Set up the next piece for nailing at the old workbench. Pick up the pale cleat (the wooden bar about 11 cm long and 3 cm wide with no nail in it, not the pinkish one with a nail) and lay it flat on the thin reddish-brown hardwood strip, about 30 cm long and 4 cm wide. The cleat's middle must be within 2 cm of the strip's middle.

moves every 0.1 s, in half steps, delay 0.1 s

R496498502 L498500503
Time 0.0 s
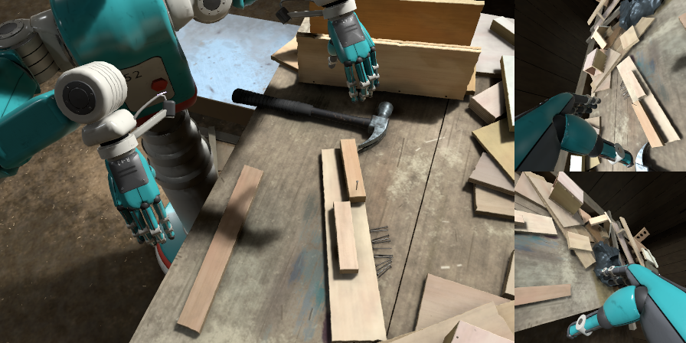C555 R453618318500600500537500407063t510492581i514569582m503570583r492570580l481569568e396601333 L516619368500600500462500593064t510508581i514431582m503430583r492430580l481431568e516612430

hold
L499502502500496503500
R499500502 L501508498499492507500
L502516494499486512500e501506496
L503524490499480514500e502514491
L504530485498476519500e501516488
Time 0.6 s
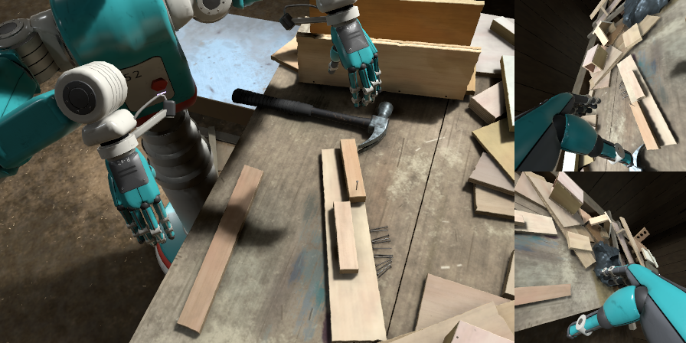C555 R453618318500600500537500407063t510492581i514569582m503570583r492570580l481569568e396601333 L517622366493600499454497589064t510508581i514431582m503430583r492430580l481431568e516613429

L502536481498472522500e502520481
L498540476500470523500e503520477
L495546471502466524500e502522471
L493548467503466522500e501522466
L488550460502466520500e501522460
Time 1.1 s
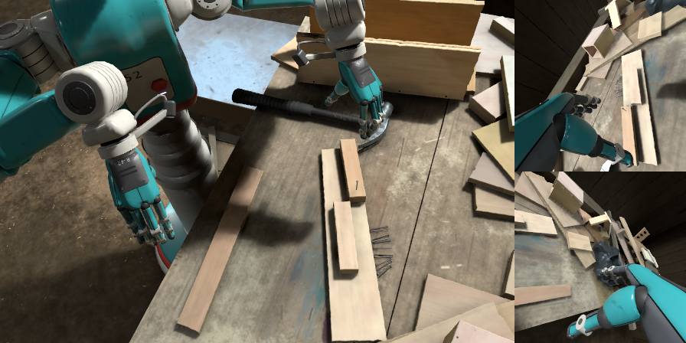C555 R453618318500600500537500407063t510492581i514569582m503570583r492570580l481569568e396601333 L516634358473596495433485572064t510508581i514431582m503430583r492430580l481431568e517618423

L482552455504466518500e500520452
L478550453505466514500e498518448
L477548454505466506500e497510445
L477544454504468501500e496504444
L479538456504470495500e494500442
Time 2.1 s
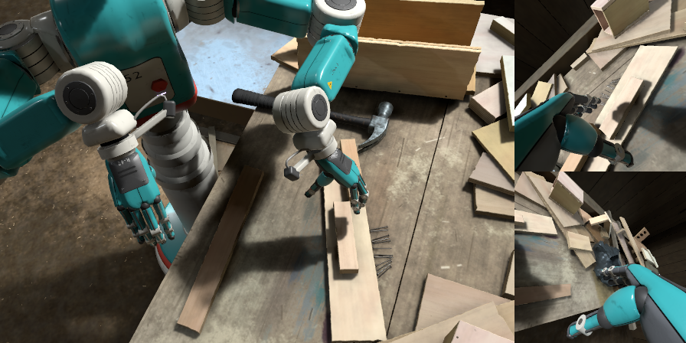C555 R453618318500600500537500407063t510492581i514569582m503570583r492570580l481569568e396601333 L510653335483597481405488528064t510508581i514431582m503430583r492430580l481431568e515617399

L509502482493484479500e492480471
L511498486492486481500e493482477
L510496490494490482500e493482479
L508494493495492486500e494486482
L505494496496496492500e496492489
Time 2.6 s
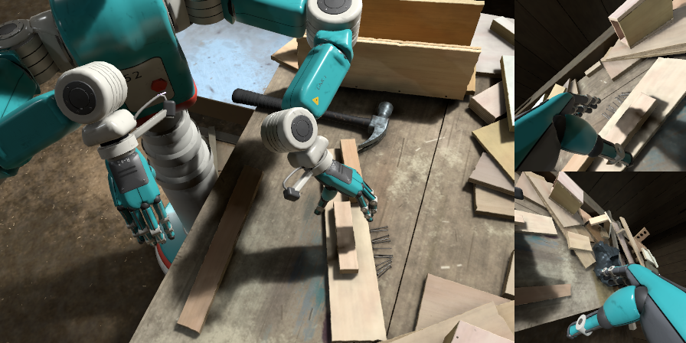C555 R453618318500600500537500407063t510492581i514569582m503570583r492570580l481569568e396601333 L514653331500597475402505518064t510508581i514431582m503430583r492430580l481431568e514612394

L503498500498498496500
hold
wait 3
L496498502
L495496504
hold
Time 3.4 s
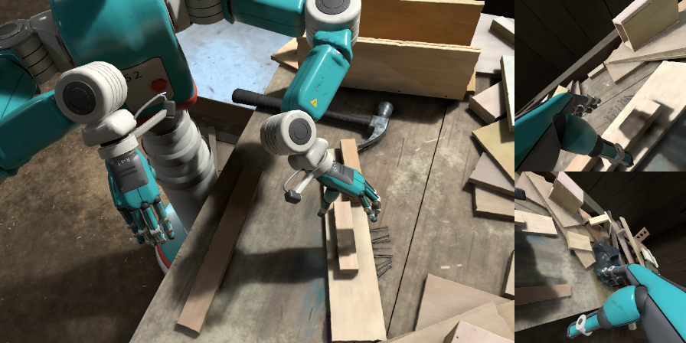C555 R453618318500600500537500407063t510492581i514569582m503570583r492570580l481569568e396601333 L514652331503596474402507517064t510508581i514431582m503430583r492430580l481431568e513611393

hold
hold
R493498502 L497506500t500488501i500512501m500512500r500512500l500509504
R489498501 L497514500
R485500503 L497520498498500499500i500509500m500507500r500507500l500507503
R482500504 L497524498t500495500i500501500m500499500r500503500l500503501
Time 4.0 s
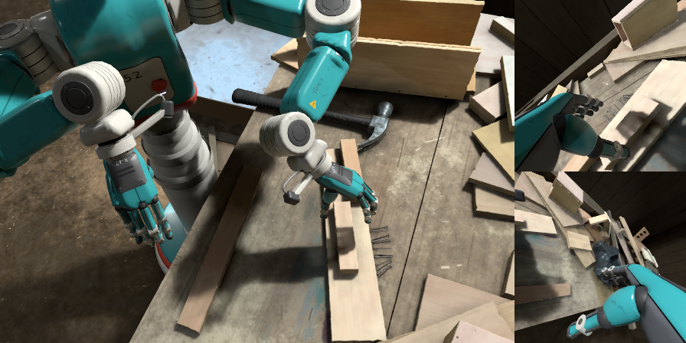C555 R452618318500600500537500407063t510492581i514569582m503570583r492570580l481569568e395601333 L514654331503596473402507517047t510497583i514442583m503440583r492440580l481439571e513613393

R478500503 L497526498t500499500i500501500m500502500r500502500l500502501
R478498503 L497526498t500494500i500503500m500504500
R478498503 L497526498t500500499i500501500m500504500
R478498503 L497526498t500495500i500501500m500501500r500504500l501504500
R478500503 L498522499t500498500i500503500m500505500r500505500
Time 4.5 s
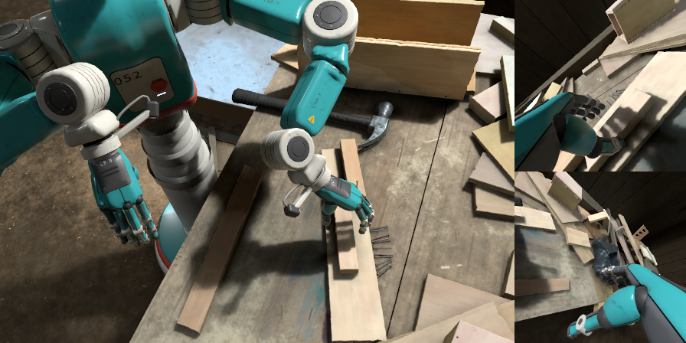C555 R448618318500600500537500407063t510492581i514569582m503570583r492570580l481569568e391602333 L514661330503596473402508517039t510492582i514444583m503443583r492442580l481441572e512615391

R476500504 L498518499t500496500r500505500l500504500
R476500504 L497512500t500496500i500503500m500505500r500505500l500504500
R478498503 L497508500t500496500i500504500m500505500r500505500l500504500
R478498503 Lt500496500i500505500m500505500r500505500l500504500
R478500503 Lt500496500i500505500m500505500r500505500l500504500
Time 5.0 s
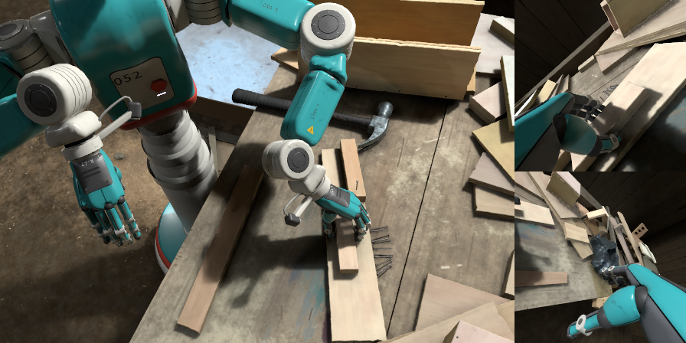C555 R442618319500600500537500407063t510492581i514569582m503570583r492570580l481569568e384603334 L514666329503596473402508517029t510488582i514448583m503450583r492450580l482449572e511618390

R478500503 Lt500495500i500507500m500505500r500505500l500504500
R478498503 Lt500499500i500502500m500502500r500505500l500505500
R478498503 Lt500490498i500505499m500502499l500505500
R478500503 Lt501481494i500509497m500503498r500502499
R478500503 Lt502476492i500512497m500505498r500503499
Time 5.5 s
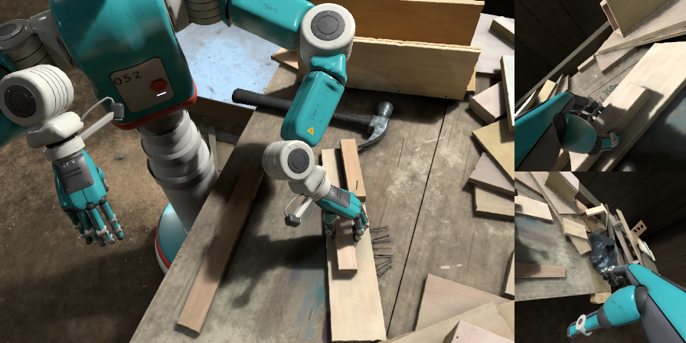C555 R436618319500600500537500407063t510492581i514569582m503570583r492570580l481569568e379603335 L514666329503596473402508517025t510487583i514452583m503453583r492455581l482455572e511618390

R478498503
R479498504 L499492502i499514496m500507498l500502500
R479498504 L498482503
R480500502 L498466503t500478492
R483500502 L493454502e502476497
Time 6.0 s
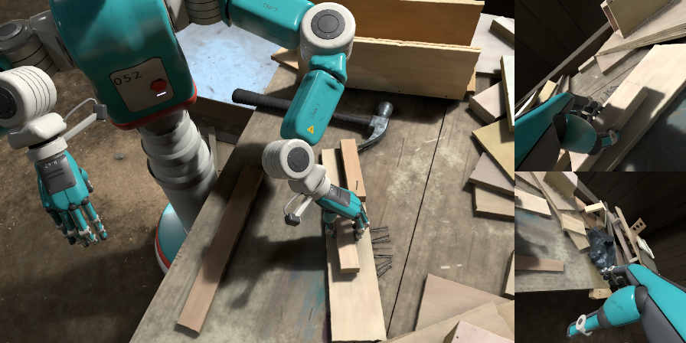C555 R431618319500600500537500407063t510492581i514569582m503570583r492570580l481569568e374604336 L514663329503596473402508517023t511485582i513452583m502453583r491456580l482457572e511616391

R488500503 L486448502
R493498502 L480450502
R496498502 L485468503
hold
hold
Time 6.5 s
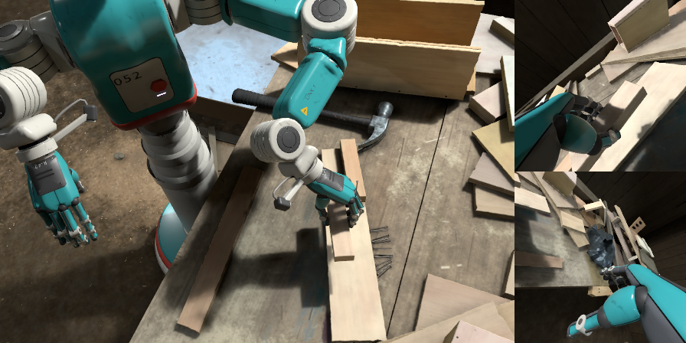C555 R429618319500600500537500407063t510492581i514569582m503570583r492570580l481569568e373604337 L511653329503596473402508517023t511485582i513452583m502453583r491456580l482457572e512612390

Lt498478492r501504499
hold
hold
hold
R498498506 Li501512497r500503499
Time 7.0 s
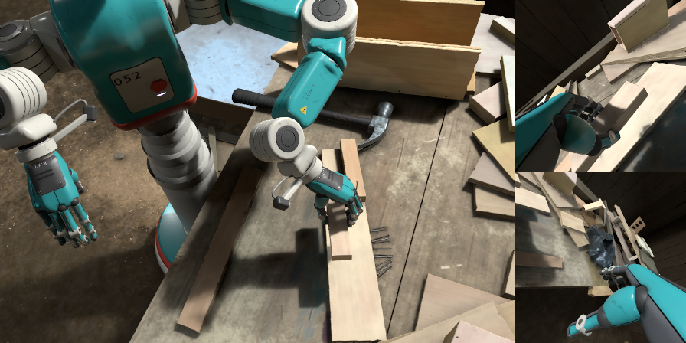C555 R429618319500600500537500407063t510492581i514569582m503570583r492570580l481569568e373604337 L511653329503596473402508517023t510486582i513452583m502454583r492456580l482457573e512612390

hold
hold
hold
L478494503500504500500
L454492504500508500500
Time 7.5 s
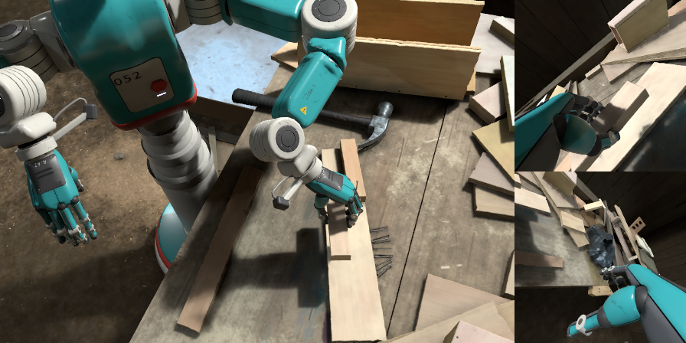C555 R429618320500600500537500407063t510492581i514569582m503570583r492570580l481569568e373604337 L510653329503596473402508517023t510486582i514452583m502454583r492455580l482457573e512612390

L428492508500514500500
L411494507500516500500
L400496508500518500500e472500458
L395498507500520500500
L393502508500522500500
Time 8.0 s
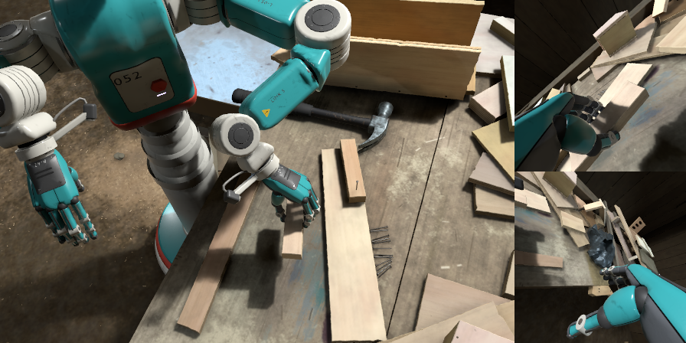C555 R429618320500600500537500407063t510492581i514569582m503570583r492570580l481569568e373604337 L492652330500596473404508528023t510486582i514452583m502454583r492455580l482457573e508612385

L395512507502522501500
L410526508502520501500
L428538508500516500500
L455544506500510500500e470522479
L479544504
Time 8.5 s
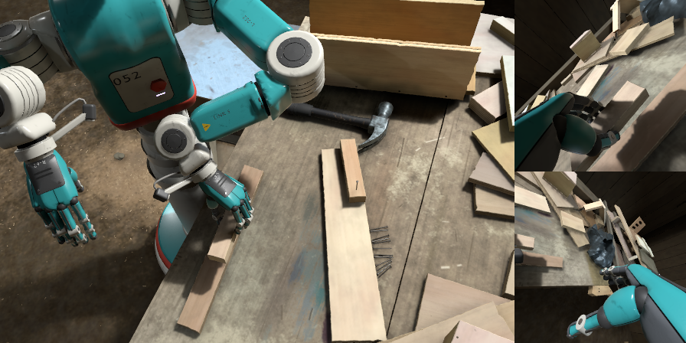C555 R429618319500600500537500407063t510492581i514569582m503570583r492570580l481569568e373604337 L466658331495596474411508546023t510486582i514452583m502454583r492455580l482457573e496618373

L495536504
L500526503
L502516501
L502510501
L500504503t500477492i499512497m501505499l501502499
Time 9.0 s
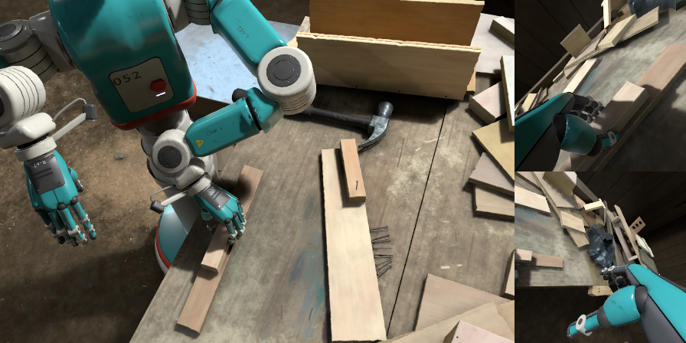C555 R429618319500600500537500407063t510492581i514569582m503570583r492570580l481569568e373604337 L465666331494596474412507546023t510486582i514452583m502454583r492455580l482457573e495621373

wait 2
Lt500483495i500509498m500504499r500503499
Lt500494499i500503500m500502500r500501500l500501500
Lt500501500i500499500m500499500r500499500l500499500
Lt500503500i500497500m500497500r500497500l500496500
Lt500505500i500495500m500495500r500495500l499495500
Lt500507500i500493500m500493500r500492500l500490500
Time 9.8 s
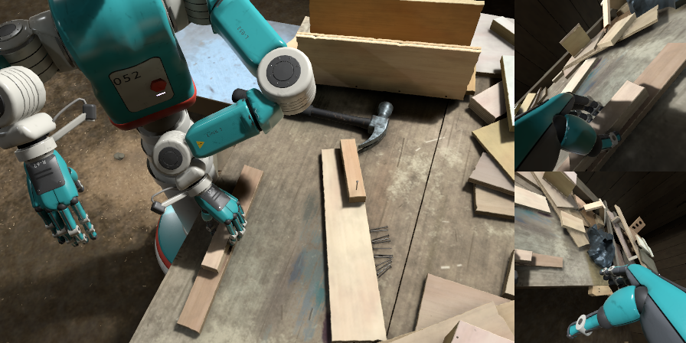C555 R429618319500600500537500407063t510492581i514569582m503570583r492570580l481569568e373604337 L465666331494596474412507547027t510488582i514450583m503452583r491454580l482455572e495622373

Lt500508500i500496500m500496500
Lt500503500i500499500
Lt500505500i500496500m500495500r500493500l500494500
L500490503m500494500l500495500
L500478503i500496500
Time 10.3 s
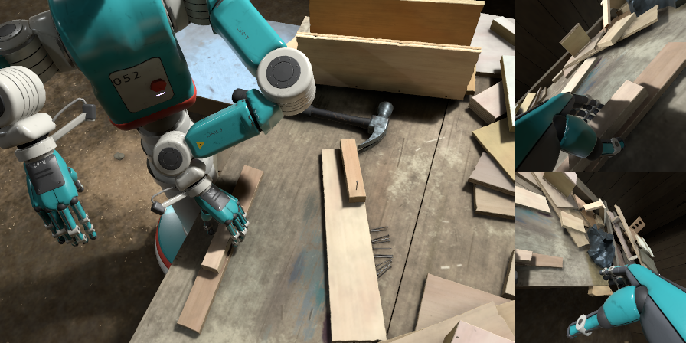C555 R429618319500600500537500407063t510492581i514569582m503570583r492570580l481569568e373604337 L465666331494596474412507546040t510495582i514444583m503445583r491445580l482444572e495622373

L502456507l500497499
L503434512
L504416524e519448505
L506408535e518430506
L506422538e517432511
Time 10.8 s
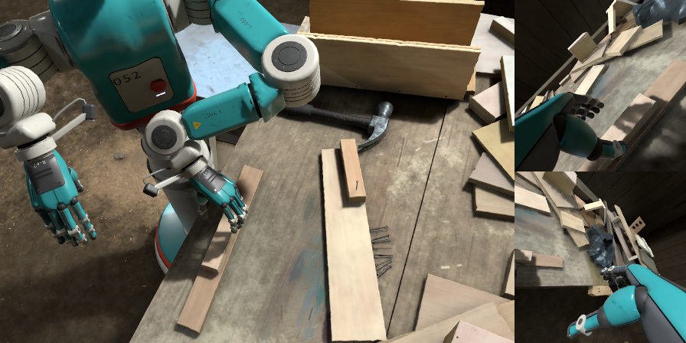C555 R429618319500600500537500407063t510492581i514569582m503570583r492570580l481569568e373604337 L465651335494596474412507546048t510498582i514440583m503440583r491440580l482439571e498611374

L507446533e513448513
L506472522e504470508
hold
hold
hold
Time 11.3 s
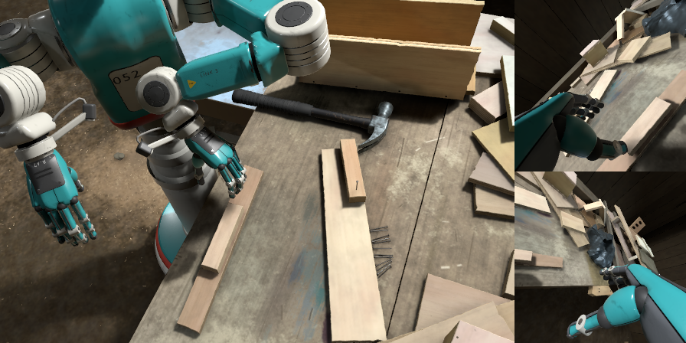C555 R429618319500600500537500407063t510492581i514569582m503570583r492570580l481569568e372604337 L466641340494596474412507546048t510498582i514440583m503440583r491440580l482439571e500603375

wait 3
L503500502
hold
L500500503
hold
hold
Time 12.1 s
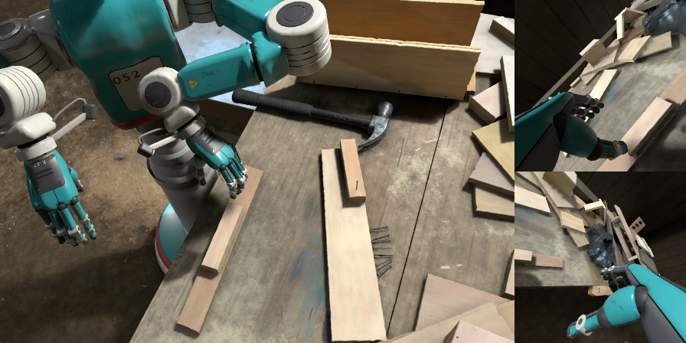C555 R429618320500600500537500407063t510492581i514569582m503570583r492570580l481569568e372604337 L467642340494596474412507546048t510498582i514440583m503440583r491440580l482439571e500603375

hold
hold
hold
hold
hold
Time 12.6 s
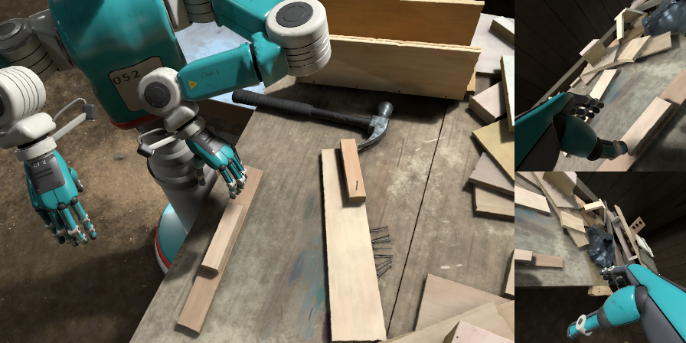C555 R429618319500600500537500407063t510492581i514569582m503570583r492570580l481569568e372604337 L467642340494596474412507546048t510498582i514440583m503440583r491440580l482439571e500603375

hold
hold
hold
hold
hold
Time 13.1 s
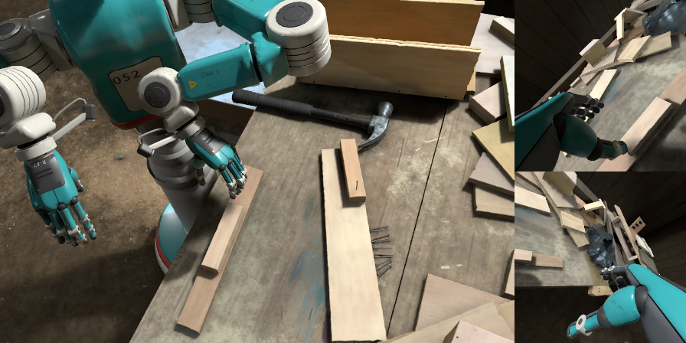C555 R429618319500600500537500407063t510492581i514569582m503570583r492570580l481569568e372604337 L467642340494596474412507546048t510498582i514440583m503440583r491440580l482439571e500603375

done
